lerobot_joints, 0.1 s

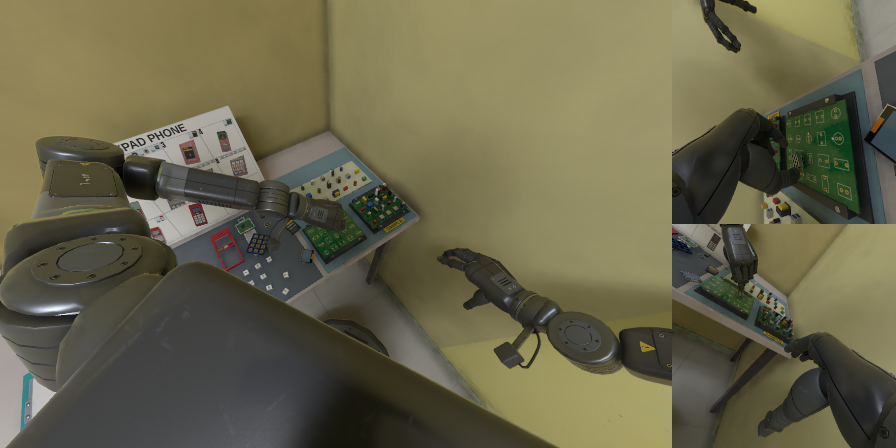R joints -66 131 16 134 -42 -33 127, 329 -147 905, 19 23 -95, 63 72 30, 96, tips 15 -12 123, 21 106 124, 4 106 125, -13 107 122, -28 104 102. L joints 59 70 -96 124 37 -22 -17, 377 198 860, 53 5 -85, -10 99 0, 19, tips 15 -23 125, 15 -71 126, 6 -43 74, -10 -40 66, -22 -40 59. Torso joints 346. Base. Head 26 57. Camera 58 31 1424, 48 24 -85, 44 -90 0
{"right_j1.pos": -66.2, "right_j2.pos": 130.7, "right_j3.pos": 16.5, "right_j4.pos": 133.9, "right_j5.pos": -42.1, "right_j6.pos": -32.7, "right_j7.pos": 126.8, "right_grip.pos": 100, "right_thumb_x.pos": 14.9, "right_thumb_y.pos": -12.0, "right_thumb_z.pos": 123.1, "right_index_x.pos": 21.1, "right_index_y.pos": 105.7, "right_index_z.pos": 124.2, "right_middle_x.pos": 4.0, "right_middle_y.pos": 106.3, "right_middle_z.pos": 125.3, "right_ring_x.pos": -12.5, "right_ring_y.pos": 106.7, "right_ring_z.pos": 121.6, "right_little_x.pos": -28.1, "right_little_y.pos": 104.4, "right_little_z.pos": 102.2, "left_j1.pos": 59.0, "left_j2.pos": 70.0, "left_j3.pos": -95.6, "left_j4.pos": 123.6, "left_j5.pos": 37.0, "left_j6.pos": -22.3, "left_j7.pos": -17.3, "left_grip.pos": 20, "left_thumb_x.pos": 15.4, "left_thumb_y.pos": -23.0, "left_thumb_z.pos": 124.8, "left_index_x.pos": 15.5, "left_index_y.pos": -70.7, "left_index_z.pos": 125.9, "left_middle_x.pos": 6.2, "left_middle_y.pos": -43.2, "left_middle_z.pos": 73.8, "left_ring_x.pos": -9.5, "left_ring_y.pos": -40.0, "left_ring_z.pos": 65.7, "left_little_x.pos": -21.6, "left_little_y.pos": -39.5, "left_little_z.pos": 59.3, "t1.pos": 346.0, "forward.pos": 0.0, "left.pos": 0.0, "turn_left.pos": 0.0, "pan.pos": 25.8, "tilt.pos": 57.2}

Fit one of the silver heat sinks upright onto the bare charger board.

{"right_j1.pos": -66.3, "right_j2.pos": 130.7, "right_j3.pos": 16.5, "right_j4.pos": 133.9, "right_j5.pos": -42.1, "right_j6.pos": -32.7, "right_j7.pos": 126.8, "right_grip.pos": 100, "right_thumb_x.pos": 14.9, "right_thumb_y.pos": -12.0, "right_thumb_z.pos": 123.1, "right_index_x.pos": 21.1, "right_index_y.pos": 105.6, "right_index_z.pos": 124.3, "right_middle_x.pos": 3.9, "right_middle_y.pos": 106.3, "right_middle_z.pos": 125.3, "right_ring_x.pos": -12.6, "right_ring_y.pos": 106.7, "right_ring_z.pos": 121.6, "right_little_x.pos": -28.2, "right_little_y.pos": 104.3, "right_little_z.pos": 102.2, "left_j1.pos": 45.6, "left_j2.pos": 67.8, "left_j3.pos": -83.4, "left_j4.pos": 127.5, "left_j5.pos": 15.7, "left_j6.pos": -33.9, "left_j7.pos": 4.1, "left_grip.pos": 20, "left_thumb_x.pos": 15.3, "left_thumb_y.pos": -23.1, "left_thumb_z.pos": 124.8, "left_index_x.pos": 15.4, "left_index_y.pos": -70.4, "left_index_z.pos": 125.9, "left_middle_x.pos": 6.0, "left_middle_y.pos": -43.4, "left_middle_z.pos": 73.8, "left_ring_x.pos": -9.5, "left_ring_y.pos": -39.9, "left_ring_z.pos": 65.2, "left_little_x.pos": -21.3, "left_little_y.pos": -39.5, "left_little_z.pos": 58.7, "t1.pos": 346.0, "forward.pos": -0.1, "left.pos": 0.0, "turn_left.pos": 0.0, "pan.pos": 25.8, "tilt.pos": 57.2}
